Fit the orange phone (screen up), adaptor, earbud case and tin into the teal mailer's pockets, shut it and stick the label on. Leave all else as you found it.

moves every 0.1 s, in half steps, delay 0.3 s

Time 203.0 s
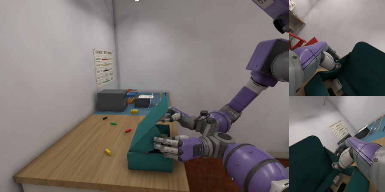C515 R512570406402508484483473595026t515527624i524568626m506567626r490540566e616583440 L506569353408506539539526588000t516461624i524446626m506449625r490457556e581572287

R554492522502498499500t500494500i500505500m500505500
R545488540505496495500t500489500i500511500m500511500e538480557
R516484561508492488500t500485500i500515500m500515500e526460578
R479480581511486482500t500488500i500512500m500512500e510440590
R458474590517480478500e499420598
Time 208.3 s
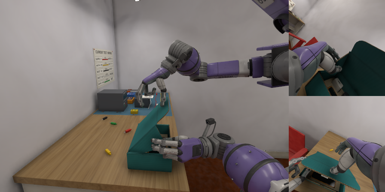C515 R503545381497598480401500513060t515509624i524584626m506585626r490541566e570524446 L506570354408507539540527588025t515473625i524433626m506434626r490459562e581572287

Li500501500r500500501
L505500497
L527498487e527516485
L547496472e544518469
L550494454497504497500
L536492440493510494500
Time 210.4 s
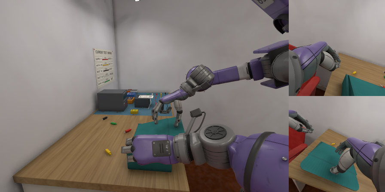C515 R517566379483597482402485516059t515510624i524584626m506585626r490541566e578537453 L486565341454557568589527538000t516456622i523447624m506447623r490460564e576539259

L485518589478528481500t499506503i501498501m500496502r500500503
Rt499497500 L486522592478528481500m500498501
L487520588480526482500t500502501r500500501
Rt499496500 L489520574483522485500e461462585
L491520562487518488500e472476577
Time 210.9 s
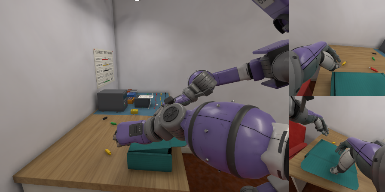C515 R519569379481596482403483516060t515510624i524584626m506585626r490541566e579539454 L480570362482575564598516509000t515460624i524445625m506445625r490460565e560528275

L494526536491510493500e486498550
L498530516497504497500e495510526
L501532502
L500528500
L500518500
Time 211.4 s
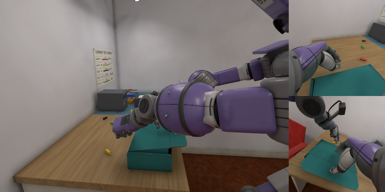C515 R519569379481596482403484516061t515509624i524584626m506585626r490541566e579539454 L478576379502584555599504490003t515462625i524445625m506444625r490460566e550521295

hold
Rt499498500
hold
R502502501501500502500
R504510501503502511500
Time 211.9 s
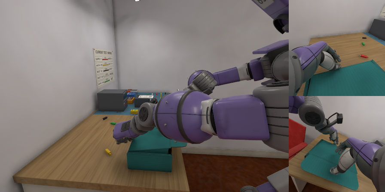C515 R519570379481596482403484516061t515509624i524584626m506585626r490541566e579539454 L478582380503584554599503490003t515462625i524445625m506444625r490460566e550524297

R508520500504504522500
R510524501504506528500
R508526500504506530500t499499500
R506528502505506533500
R503528503505508535500
R499526502505508535500t499497500e514532494
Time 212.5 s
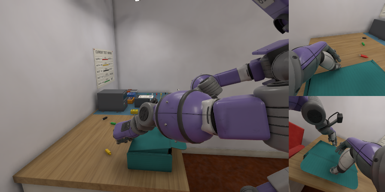C515 R520571379468593485406470518060t515509624i524584626m506585626r490541566e581543454 L478581380503584554599503490003t515462625i524445625m506444625r490460566e550524297

R498524501505506533500t499497500
R496522501505506533500
R493518502503506532500t499500500
R489508501503506526500
R487498502501504517500t499502500
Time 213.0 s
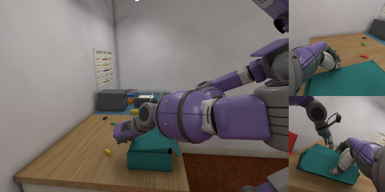C515 R520576380441581491420444522062t515507624i524584626m506585626r490541566e585552453 L478581380503584554599503490003t515462625i524445625m506444625r490460566e550524297

R483486501501500504500
R482476503500498494500t500504500e486478504 Lt499503500
R478468504499498487500t501506501e481468507 Lt499504501
R478468504499498483500t501509501e483468508 Lt499506501
R474468503498496479500t502510501e483466508 Lt499508502
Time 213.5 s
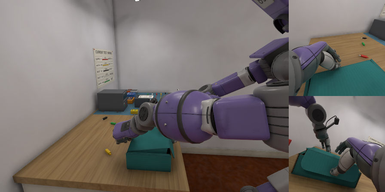C515 R517576380429570494431431523065t514504624i524584626m506585626r490541566e587556451 L478581379503584555599503490000t516459624i524445625m506444625r490460566e550524297

R474472503496494476500t502512500e483464508 Lt499509502
R474482503495494474500t503512500e484466506 Lt499510502
R476492504496494472500t503512500
R479498502496494470500 Lt499511503
R481500501496494470500t502510500 Lt499512503
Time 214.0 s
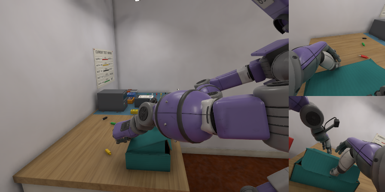C515 R513569380443581491419445522065t513505624i524584626m506585626r490541566e582547453 L478581380503584555599504490000t515458623i524445625m506444625r490460566e550524297

R481502501496494472500t502509500 Lt498512503
R487504501496496478500 Lt498512503
R498512499 Lt498513503
R509520498499500504500 Lt498513503
R513526499501502511500e512516503 Lt498513503
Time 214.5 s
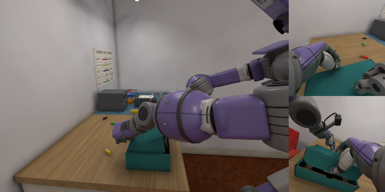C515 R509569381468593485406471518060t514509624i524584626m506585626r490541566e579541453 L478581379503584555599504490000t516459623i524445625m506444625r490460566e550524297

R513528499503504511500m500498500e510516503
R508522500500502500500t502506500m500496500
R504514499497498489500 Lt498512502
R500508500497498489500m499493500
Rt501506500m499497500 Lt498512501
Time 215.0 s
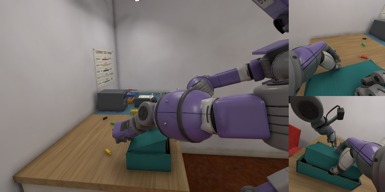C515 R511573380468593485406470518060t515511624i524584626m507588625r490541566e580543453 L478581379502584555599504490003t515462625i524445625m506444625r490460566e550523297

Rt500508500i500497500m500496500r500500499
Rr500500497
R498504499501500496500 L504504501t498515501i500496500m500497500
R502500499502500494500t500503500i500502500m500498500r500500499 L499482502t498521501i500491500m500491500
R506496500502498492500t500495500i500508500m500502500r500500502 L496460499498500499500t498529500i500486500m500487500
